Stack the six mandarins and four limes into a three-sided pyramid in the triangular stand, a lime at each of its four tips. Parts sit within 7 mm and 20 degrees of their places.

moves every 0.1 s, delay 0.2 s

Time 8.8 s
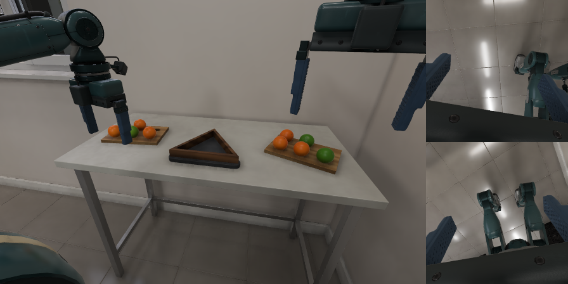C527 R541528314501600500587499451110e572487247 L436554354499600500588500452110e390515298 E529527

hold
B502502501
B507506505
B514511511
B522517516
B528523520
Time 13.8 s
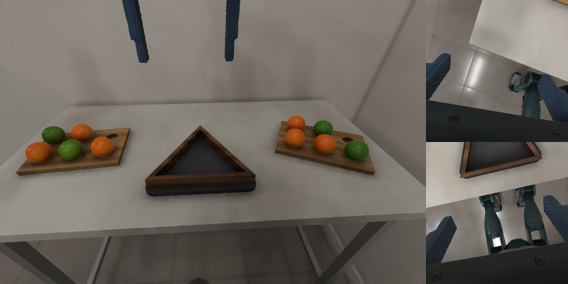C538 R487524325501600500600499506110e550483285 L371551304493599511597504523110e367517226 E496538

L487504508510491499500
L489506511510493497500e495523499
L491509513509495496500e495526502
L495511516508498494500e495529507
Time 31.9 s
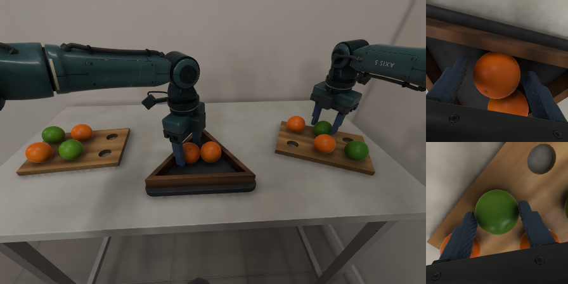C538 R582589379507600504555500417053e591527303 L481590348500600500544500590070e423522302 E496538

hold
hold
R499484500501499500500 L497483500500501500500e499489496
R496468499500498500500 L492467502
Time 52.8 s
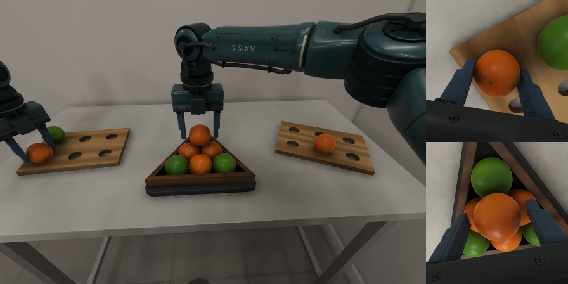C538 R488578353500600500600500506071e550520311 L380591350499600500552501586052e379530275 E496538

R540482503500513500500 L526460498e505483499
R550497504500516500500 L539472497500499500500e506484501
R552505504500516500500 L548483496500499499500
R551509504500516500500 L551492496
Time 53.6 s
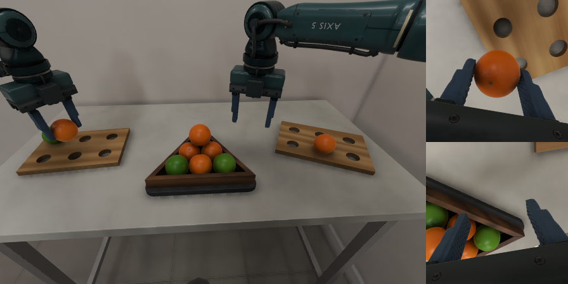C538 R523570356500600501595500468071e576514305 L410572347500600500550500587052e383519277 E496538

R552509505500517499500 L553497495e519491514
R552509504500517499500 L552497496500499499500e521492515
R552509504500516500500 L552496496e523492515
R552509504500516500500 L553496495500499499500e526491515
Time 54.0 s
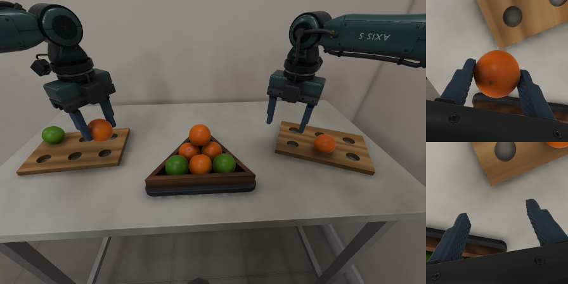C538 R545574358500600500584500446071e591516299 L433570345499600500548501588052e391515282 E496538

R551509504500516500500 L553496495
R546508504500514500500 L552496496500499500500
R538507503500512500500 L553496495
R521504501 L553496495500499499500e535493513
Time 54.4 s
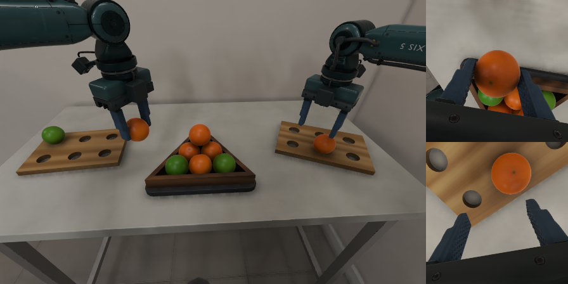C538 R568578360500600501569501428071e602519293 L455568344500600500547500588052e402511289 E496538

R507501500500502499500 L552496496500499499500e537493511
R500499500 L552496496e540495511
L551498495500499500500
L543503496
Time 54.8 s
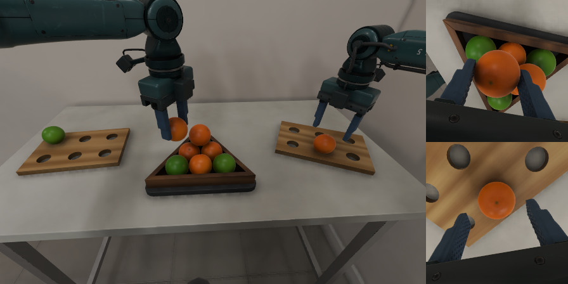C538 R575580360500600500563500422071e605522291 L478567342500600500546500589052e417509295 E496538

L533507497500499499500
L518506498
hold
L500500500
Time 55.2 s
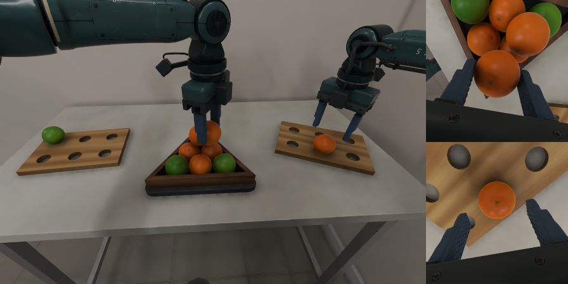C538 R575580360500600501563500422071e605521291 L495569340500600500544500590052e432510299 E496538

hold
R500502500 L500502500
R500512501 L500512501
R500522501499500500500e499505502 L500522501
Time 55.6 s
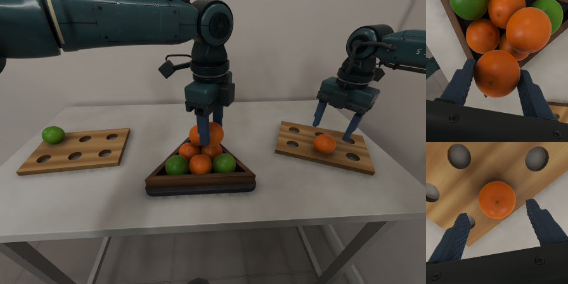C538 R575580360500600501563500422071e605521291 L495569340500600500544500590052e433510299 E496538

R500525500e500506502 L501522501500500501500
R500520500e501506501 L501515500
R501514500 L500508500
R501510500500500500476 L499504500500500500518
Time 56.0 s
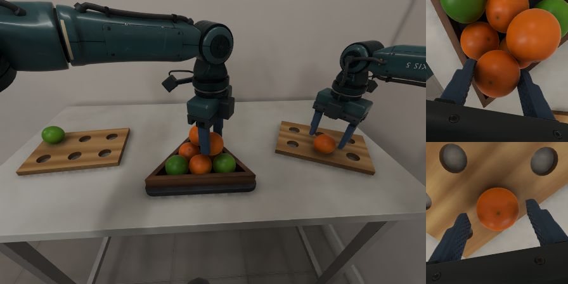C538 R575588360500600500563500422071e605523292 L496577341500600500544500590052e433513300 E496538

R500506500
hold
R500501500
hold
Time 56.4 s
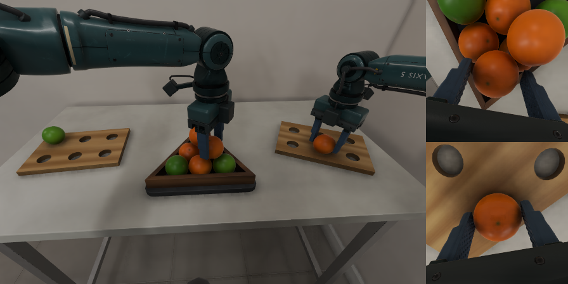C538 R575592360500600500563500422056e605525293 L495578341499600500544500590066e433514301 E496538

hold
hold
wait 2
R499482500 L497481501
R496465499 L490464502e495483491
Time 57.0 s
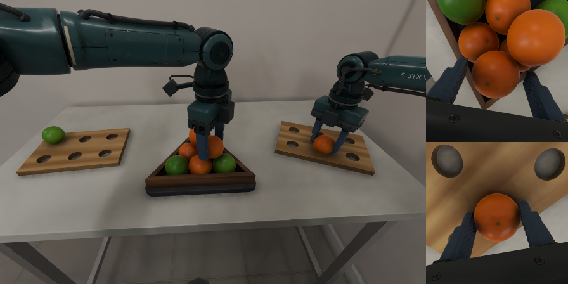C538 R575592360500600500563500422053e605525293 L495578341500600500544500590070e433514301 E496538

R484455496 L473467506501502501500e484483490
R471458493500501500500 L457482510502503502500
R457469492500502500500 L447496513502503503500
R450481490e481485508 L445504513502503503500
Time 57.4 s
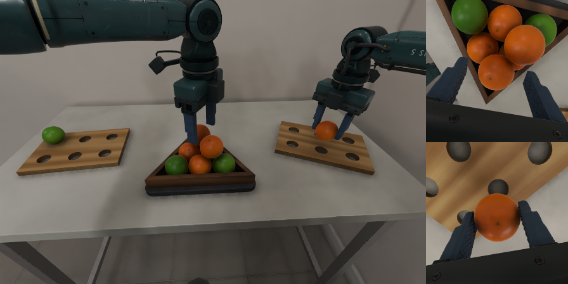C538 R571578360500600500563500422053e604521292 L488567343499600501546500589070e429509298 E496538

R446488488500501500500e478485509 L445507513502504504500
R446490488500502500500e477487510 L445507513502504504500e470503490
R445491488e474489512 L445506513502503503500e471503489
R445491489500501501500e472489512 L446507513502503503500e472505488
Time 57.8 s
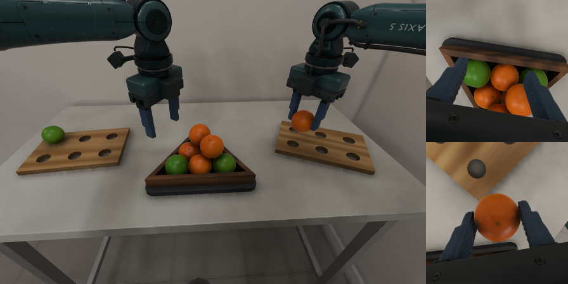C538 R549569355500600500561500421053e597514294 L464568348494600504551499586070e415510294 E496538

R444491489500501501500e469489511 L445507513502503503500
R445490488500502501500e466490511 L445507512502503503500
R446490488e464491509 L445507512502503504500
R446491488500501500500e461492508 L445507513502504504500
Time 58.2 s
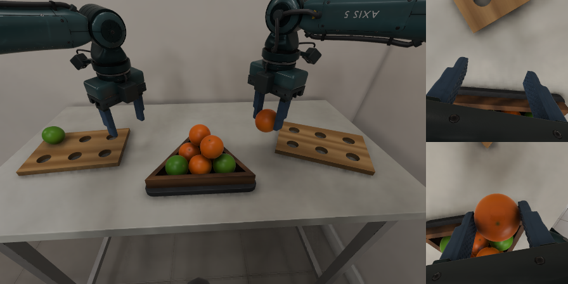C538 R526566350500600500559500419053e584509299 L440571353491599507555499584070e402512290 E496538

R446491489500502500500e459493507 L446506513502504503500
R445491489e457494506 L445506513503503503500
R445494488500501501500e457497504 L446507513503503503500
R449501489500501501500e458501503 L446507513502503504500
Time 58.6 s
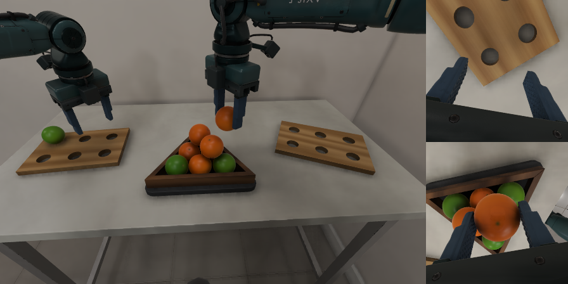C538 R502562344500600500557500418053e567505303 L417574359487599511560499580070e394516285 E496538

R463515492500501500500 L446507513502503504500
R479525496 L447506512502503503500
R492520499 L452506511502503503500
R498507500 L461505509502503503500
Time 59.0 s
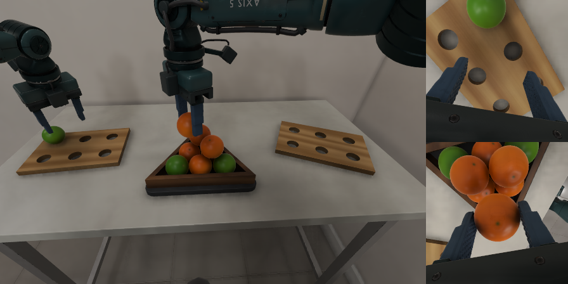C538 R483565340500600500556500417053e550505304 L393577364483597514563500577070e389520283 E496538

L477502505
hold
hold
hold
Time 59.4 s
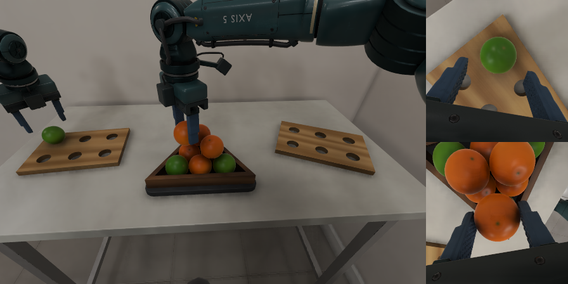C538 R482569340500600500556500417053e549508306 L379579367481597517566500575070e387524283 E496538

hold
hold
R500513500500501500500 L497512504e503503504
R501525500 L494524506e503509505
R501525500 L494528506e503511506
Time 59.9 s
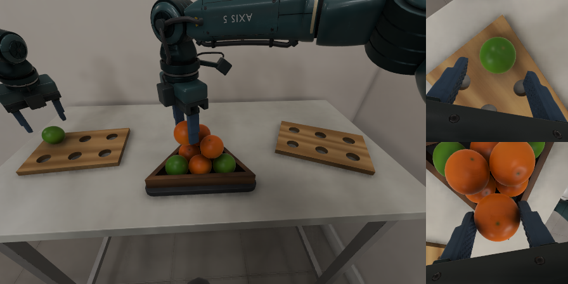C538 R482569340500600500556500417053e549508306 L380579367480597517566500575070e387524283 E496538

R500515500 L496522504
R500508499 L497514503
R500504500500500500518 L497510502500500500476
L499506501
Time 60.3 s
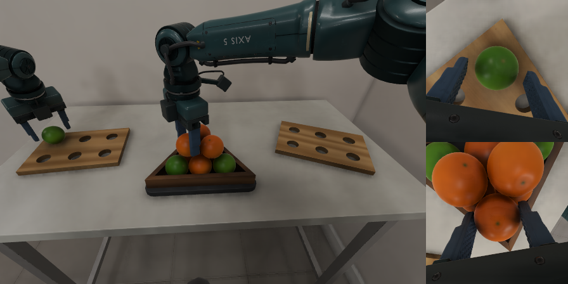C538 R482577340500600500555500417053e549511307 L377589369481597517566500575070e388528285 E496538

L499503501
L500501500
hold
hold
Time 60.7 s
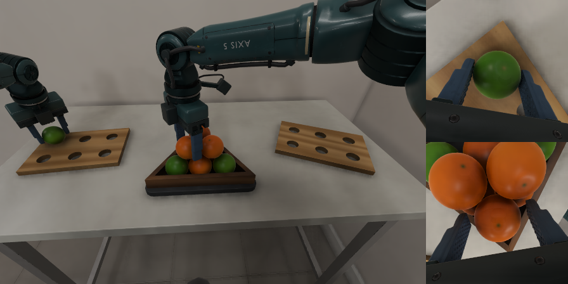C538 R482579340500600500555500417071e549512308 L377591370481597517566500575055e389530286 E496538

hold
R503481500 L501483500
R508464499 L504465499
R524464498 L516456496500500499500
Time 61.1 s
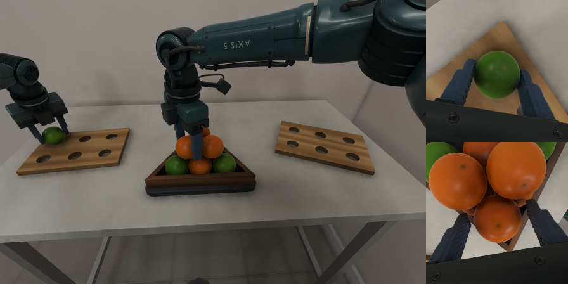C538 R482578340500600500555500417071e549512307 L377591370481597517566500575052e389530286 E496538

R540476497500500500540 L529459493499500499500
R550488498e546489490 L542469491498500498500e505479496
R553495497e548493488 L551481488497500497500e506482498
R554499497e548498487 L554489487497500497500e507487500
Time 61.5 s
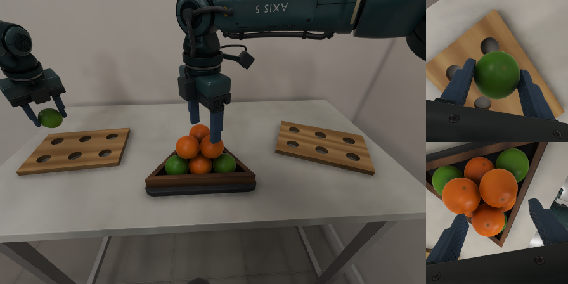C538 R495565339500600500555500416081e559506304 L385574368482597516566500575052e389523284 E496538

R554500498e546502485 L555492488497500497500e508490502
R554500498e545504483 L556492487497500497500e511490504
R555500497e543506481 L556491487497500497500e513490506
R554500497e541508479 L555492487497500497500e515491507
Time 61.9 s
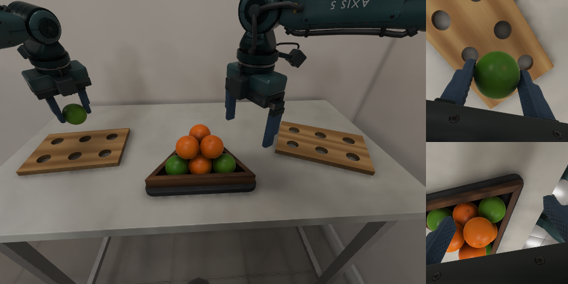C538 R518564338499600500555501416110e579504299 L409569363486598512565500576052e392517284 E496538

R554500497e538509478 L555492487498501496500e517491508
R554499497e536511477 L555492487498501496500e519491508
R553499497e534512476 L556491487497500497500
R547499498500500500500e527511479 L555491487497500497500
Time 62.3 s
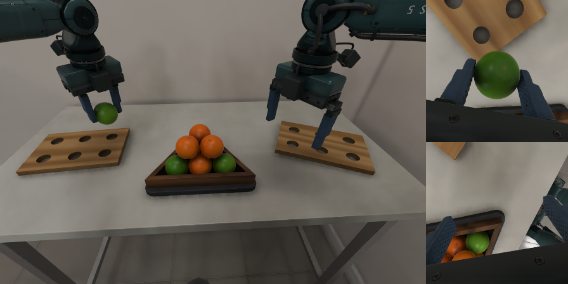C538 R542564337500600500555500416110e597507290 L432566357490599509566500575052e399512287 E496538

R538500498 L555492487498500497500
R522500499 L554492487498500497500
L555492487497500497500
R501500500 L555491487497500497500e532494508
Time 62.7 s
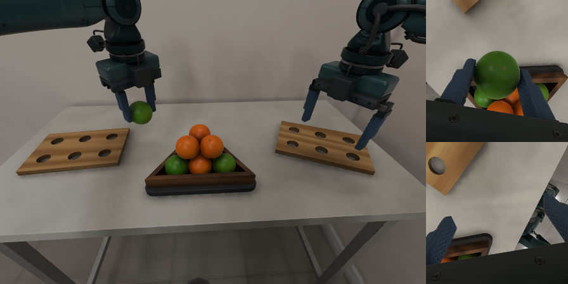C538 R560564336499600500555501417110e610513281 L456562352494600506566500575052e409509292 E496538

L554492487497500496500e533494507
L549492488498500497500
L540494490498500498500
L523497495499500498500
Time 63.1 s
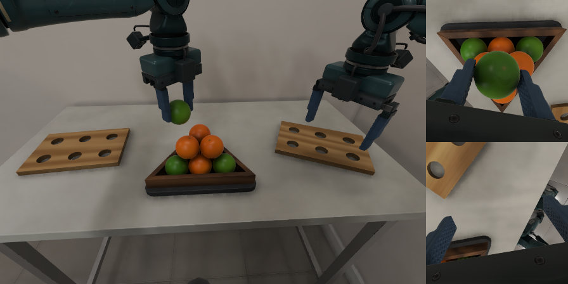C538 R561564336500600500555500416110e611513280 L480559346498600501566500576052e422507295 E496538

hold
L500499500
hold
L500502500
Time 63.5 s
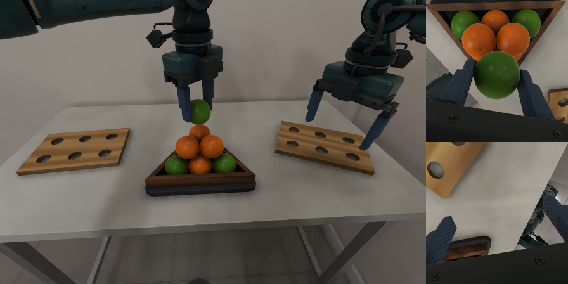C538 R561564336500600500555500416110e611513280 L488557344500600500565500576052e430507297 E496538

L499512500
L499522500500501501500
L499522500
L499516500500500500500
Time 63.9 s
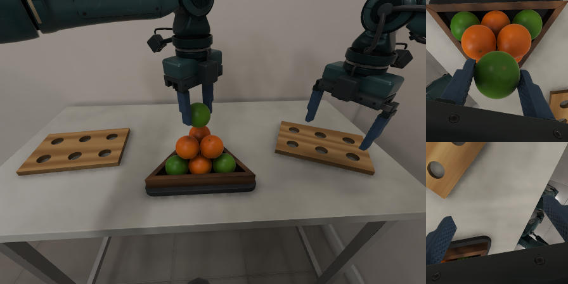C538 R561564336500600500555500416110e611513280 L488561344500600500566500575052e429508297 E496538

L500508500
L500503500500500500518
hold
hold
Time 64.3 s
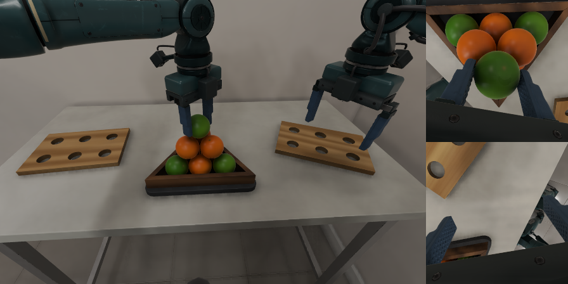C538 R561564336500600500555500416110e611513280 L488567344500600500566500575052e428511299 E496538

hold
hold
hold
L498483499e500490495
L493466496e498483491
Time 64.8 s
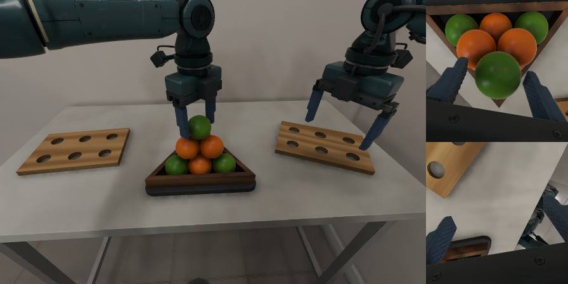C538 R561564336500600500555500416110e611513280 L488567344500600500566500575070e428511299 E496538

L481465490e484483487
L468474485500500500539e469487485
L458485481e458491482
L455494479e455496480
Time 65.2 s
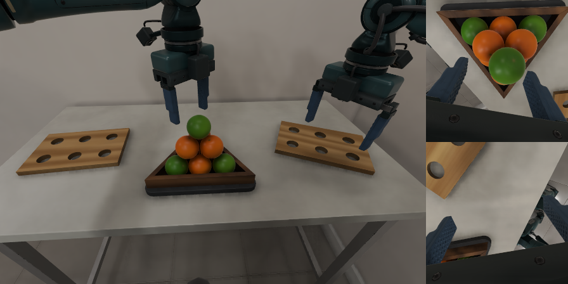C538 R561564336499600500555500416110e611513280 L482555341500600500566500575070e425505295 E496538

L454499478e455500478
L455499478e457502476
L459499481e464503477
L466499484
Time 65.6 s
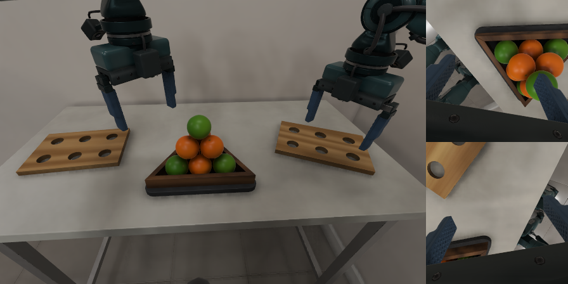C538 R561564336499600500555500416110e611513280 L463552332500600501566499575104e407503286 E496538

L481500491
hold
hold
hold
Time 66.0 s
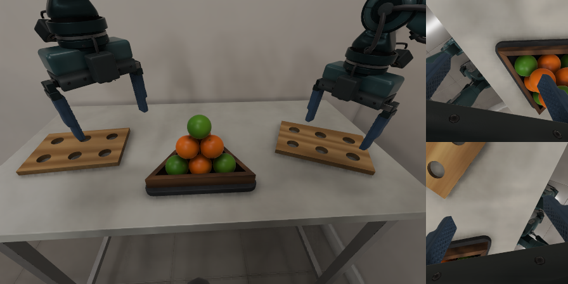C538 R561564336500600500555500416110e611513280 L451552326500600500566500575109e394504278 E496538

L500500500
hold
hold
hold
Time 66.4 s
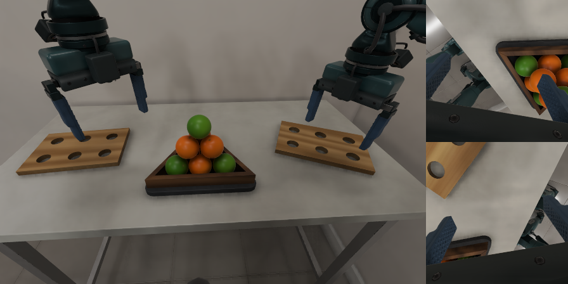C538 R561564336500600500555500416110e611513280 L452552327500600500566500575109e394504278 E496538

hold
hold
hold
hold
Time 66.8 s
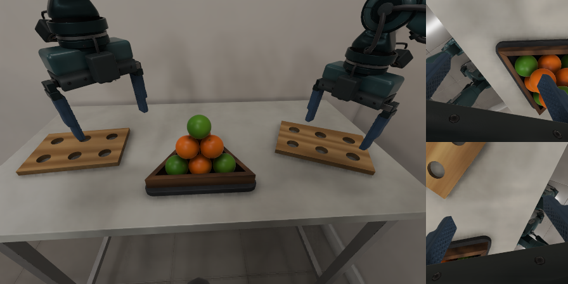C538 R561564336500600500555500416110e611513280 L452552327500600500566500575109e394504278 E496538

done
